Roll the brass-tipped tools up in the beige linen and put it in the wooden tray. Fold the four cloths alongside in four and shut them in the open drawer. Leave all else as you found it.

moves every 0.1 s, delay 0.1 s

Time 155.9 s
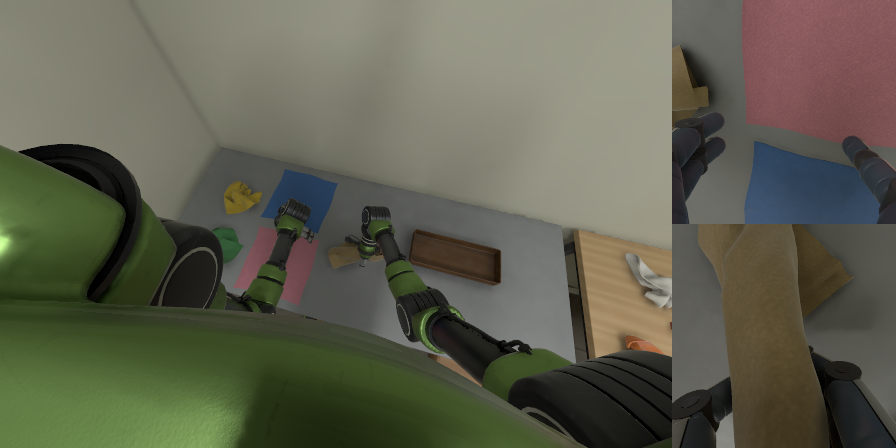C565 R529735324501600503529497596000t500485642i512497645m488497644e550645261 L462728342517599497407517532100t500559645i512442647m488442647e449650255 E518566

L507504492504523500500
L507504491504523500500
L508504491504522500500
L509504490505522500500
L509504490505523500500
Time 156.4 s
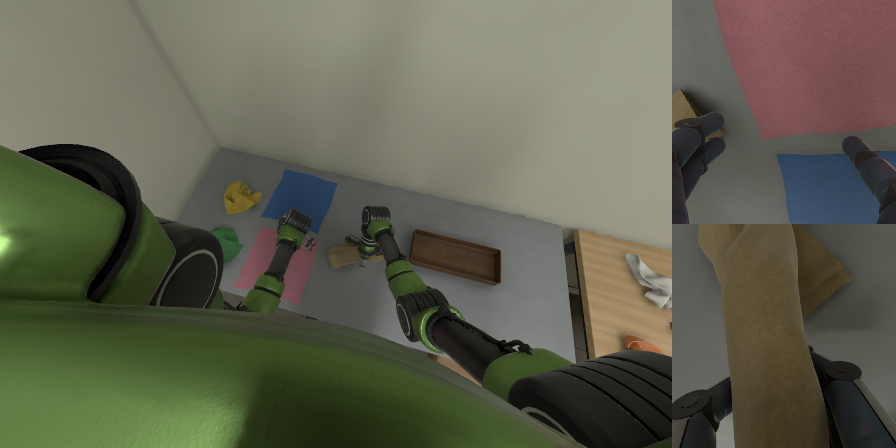C565 R529735324501600503529497596000t500485642i512497645m488497644e550645261 L465730339515599497421514559100t500559645i512442647m488442647e447649250 E518566

L509504490504523500500
L509504490504523500500
L510504490504523500500
L510505489504523499500
L511504490504523499500
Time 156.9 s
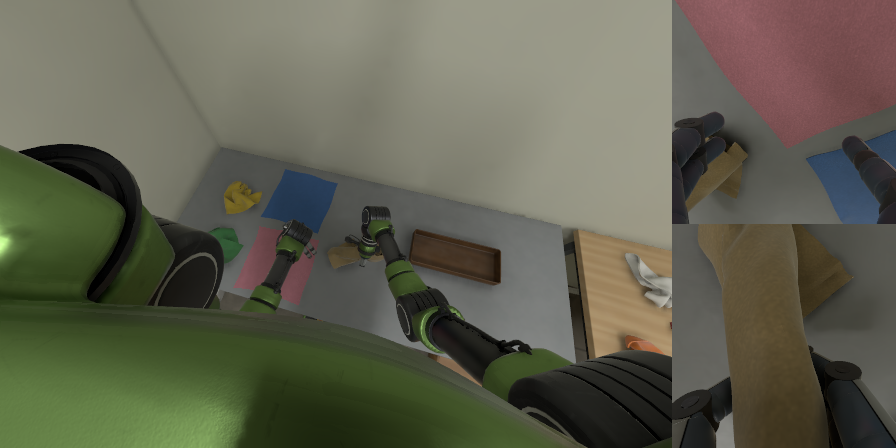C565 R529735324501600503529497596000t500485642i512497645m488497644e550645261 L469732335514599498445510583100t500559645i512442647m488442647e445648244 E518566

L511505489504523500500
L511504489505523500500
L511505488505522500500
L511504488504522499500
L511504489504521499500
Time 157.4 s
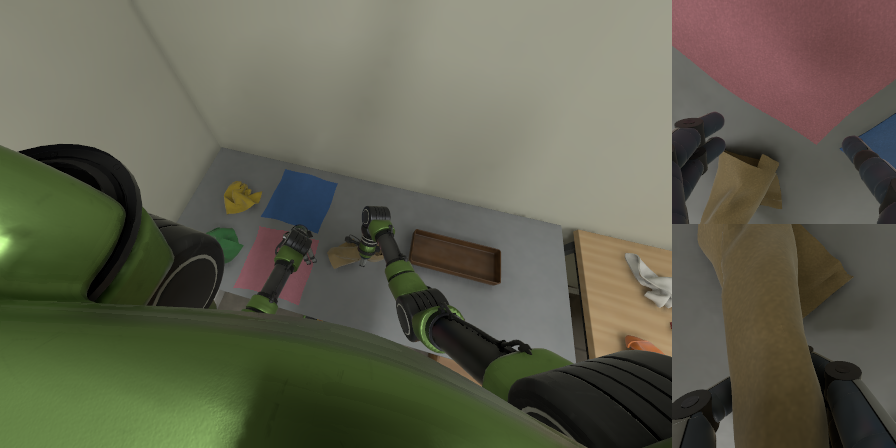C565 R529735324501600503529497596000t500485642i512497645m488497644e550645261 L473734331513599499475505597100t500559645i512442647m488442647e442647239 E518566

L509504490503519500500
L507503492503514500500
L505501495502510500500
hold
L502500498
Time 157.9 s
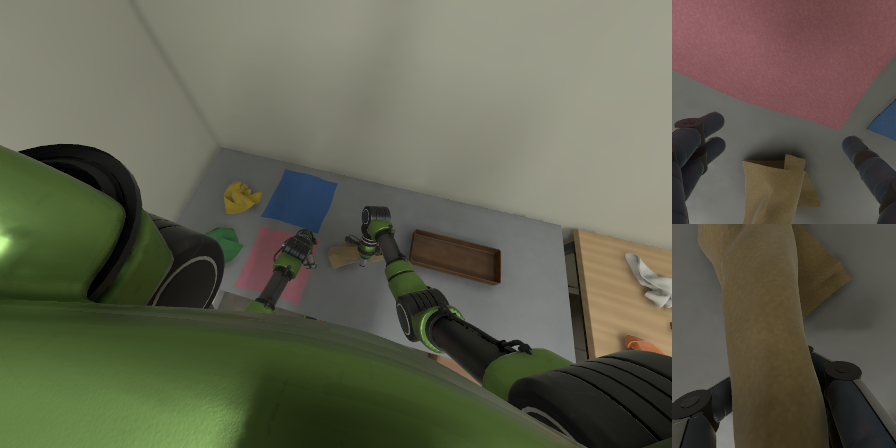C565 R529735324501600503529497596000t500485642i512497645m488497644e550645261 L477735328513599500501500600100t500559645i512442647m488442647e441646236 E518566

hold
hold
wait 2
L502499499
L504499498500500499500
L506499498
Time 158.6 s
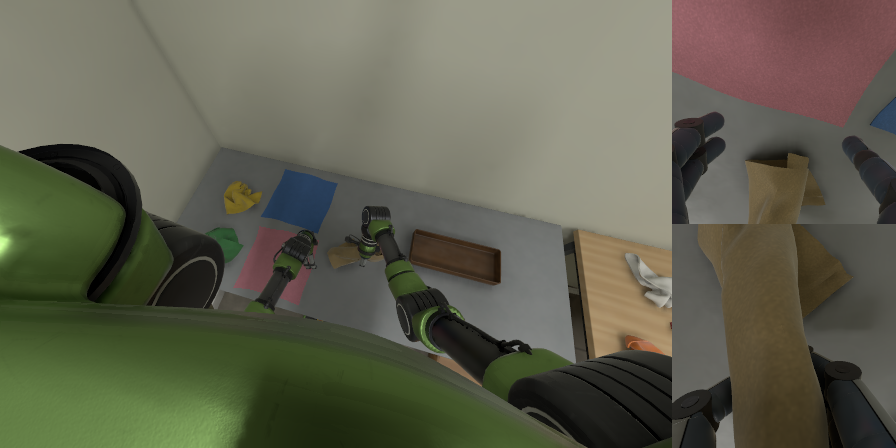C565 R529735324501600503529497596000t500485642i512497645m488497644e550645261 L478735327514599500502500600100t500559645i512442647m488442647e440646236 E518566

L507500498
L507500498500500499500
L507500498
L507499499500500498500
L507499499
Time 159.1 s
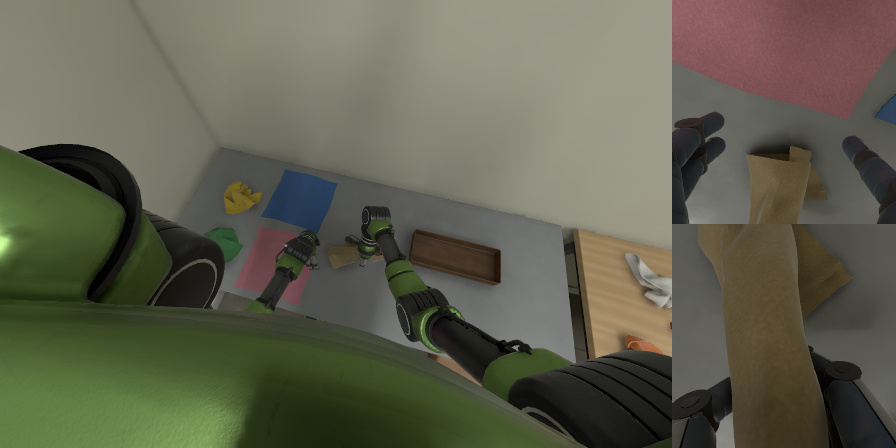C565 R529735324501600503529497596000t500485642i512497645m488497644e550645261 L480736327515599500502500600100t500559645i512442647m488442647e440646237 E518566

L508499499
L508500498500500499500
L508500498500500499500
L507500498
L507499498500500499500
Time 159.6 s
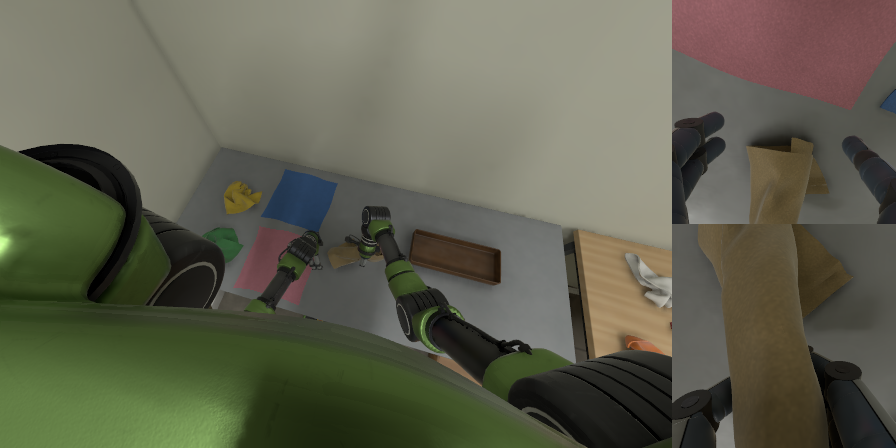C565 R529735324501600503529497596000t500485642i512497645m488497644e550645261 L483736327517599499502500600100t500559645i512442647m488442647e439646238 E518566

L507499498500500498500
L507499498
L508500498
L508500498500500499500
L508500498500500499500
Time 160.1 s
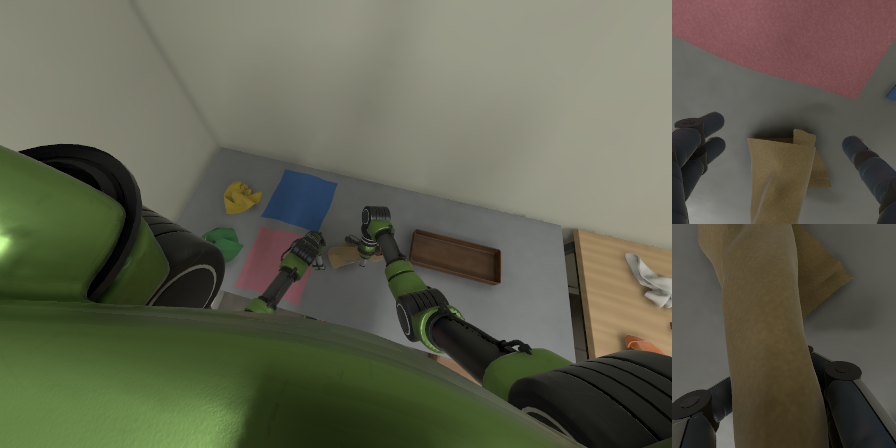C565 R529735324501600503529497596000t500485642i512497645m488497644e550645261 L486736326518598499502500600100t500559645i512442647m488442647e438646239 E518566

L507499499500500498500
L507499499
L507500499
L508500498500500499500
L508500498
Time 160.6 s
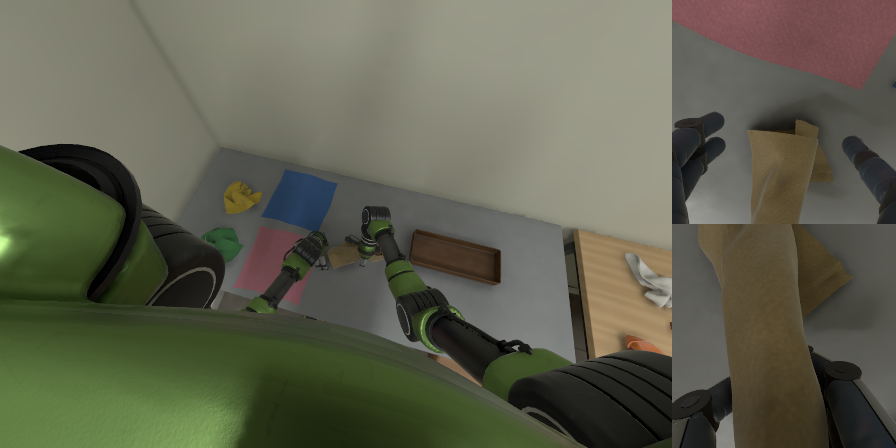C565 R529735324501600503529497596000t500485642i512497645m488497644e550645261 L489736326520598499502500600100t500559645i512442647m488442647e438647240 E518566

L508500498500500498500
L507500498
L507500498500500498500
L507499499
L508500499501500498500
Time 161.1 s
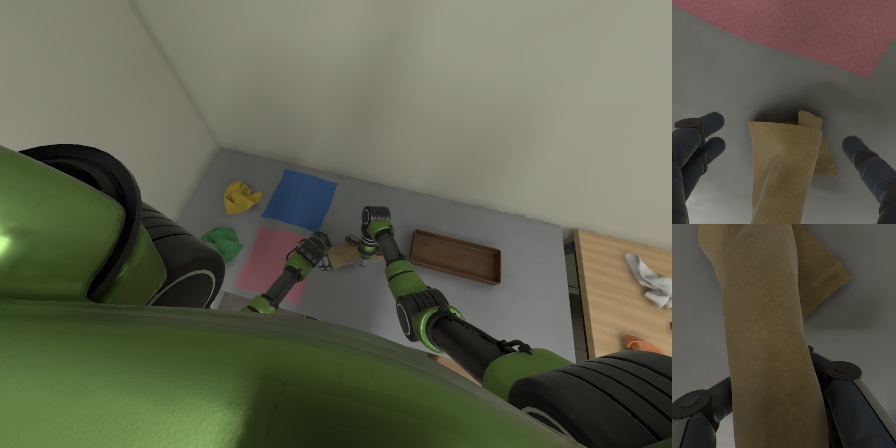C565 R529735324501600503529497596000t500485642i512497645m488497644e550645261 L493736326523597499502501600100t500559645i512442647m488442647e437647242 E518566

L508500499
L507500498
L507500498500500499500
L507501498
L507502499
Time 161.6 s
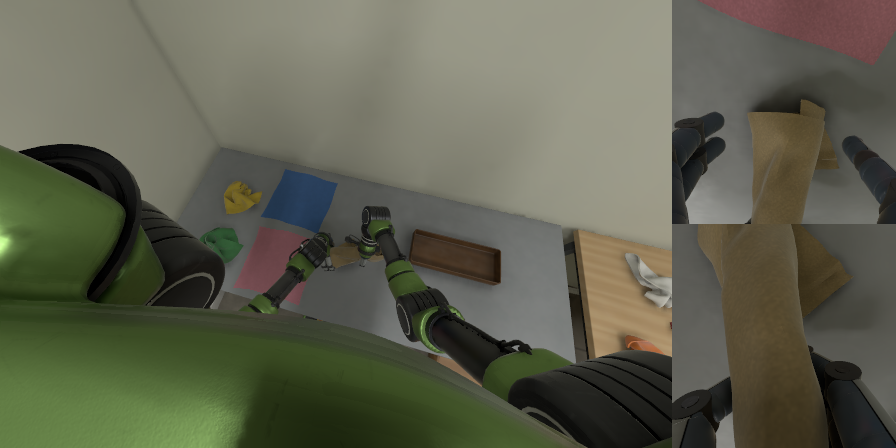C565 R529735324501600503529497596000t500485642i512497645m488497644e550645261 L496736326524597500502500600100t500559645i512442647m488442647e437647243 E518566

L507502499500500499500
L507502498
L507502498500500499500
L507503498
L506504499
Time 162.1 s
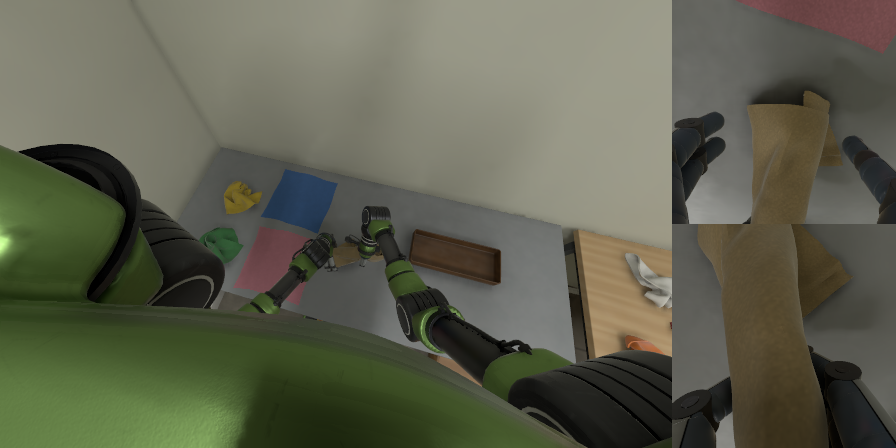C565 R529735324501600503529497596000t500485642i512497645m488497644e550645261 L498737325525597499502500600100t500559645i512442647m488442647e437647245 E518566

L506504499
L505504499500500499500
L505505498
L505505498
L505505498
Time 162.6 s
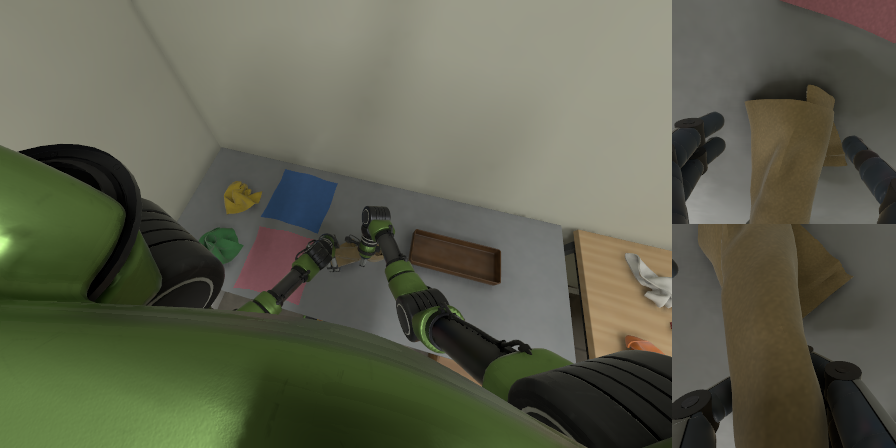C565 R529735324501600503529497596000t500485642i512497645m488497644e550645261 L501739325526597499502500600100t500559645i512442647m488442647e438648246 E518566

L505505499
L505505499
L505505499
L504505499500500499500
L504505499
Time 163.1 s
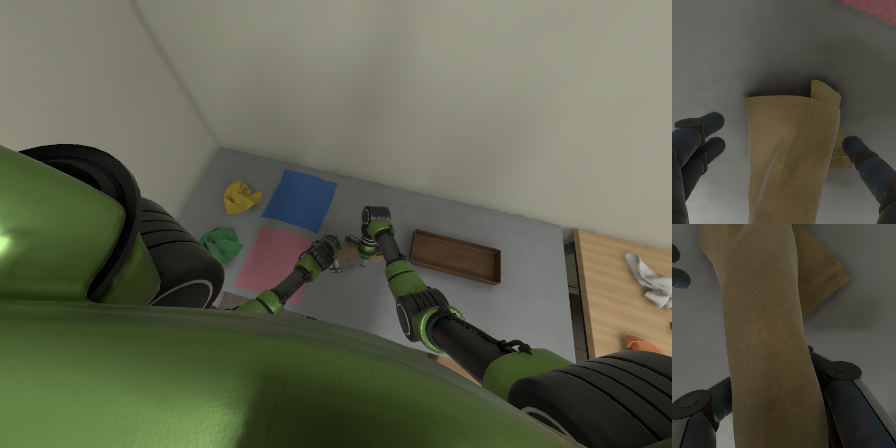C565 R529735324501600503529497596000t500485642i512497645m488497644e550645261 L503742325526596499502500600100t500559645i512442647m488442647e438648248 E518566

L504505499
L504506498
L504506498
L504506499
L504505499500500499500
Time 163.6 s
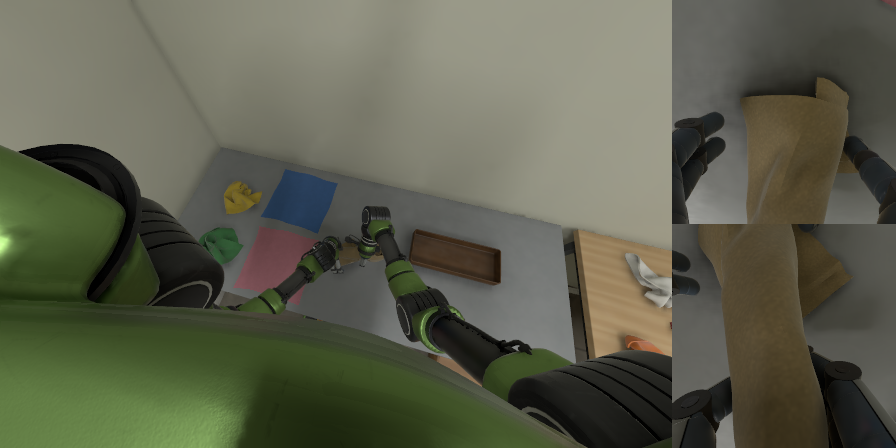C565 R529735324501600503529497596000t500485642i512497645m488497644e550645261 L505745325527596499502500600100t500559645i512442647m488442647e440649251 E518566

L504505499
L503505499
L503504499
hold
hold
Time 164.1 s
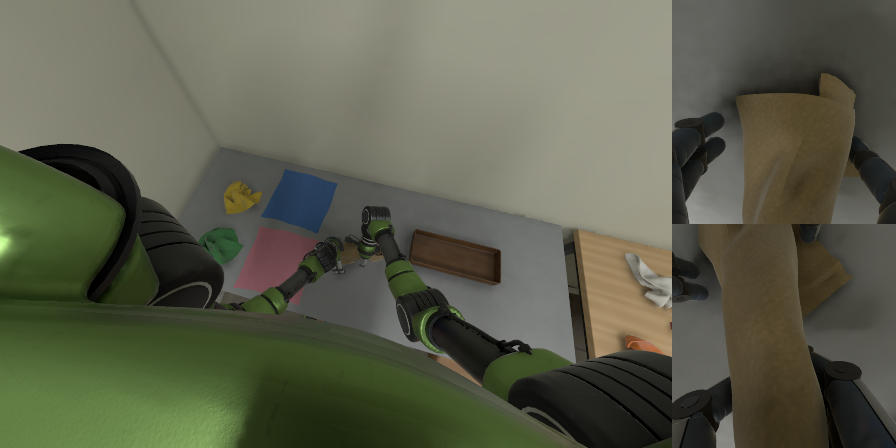C565 R529735324501600503529497596000t500485642i512497645m488497644e550645261 L506747325528596499502501600100t500559645i512442647m488442647e441649252 E518566

L500500499
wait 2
Lt500493500i500506500m500506500
Lt500488500i500511500m500512500
Lt500488500i500511500m500512500
Lt500488500i500511500m500512500
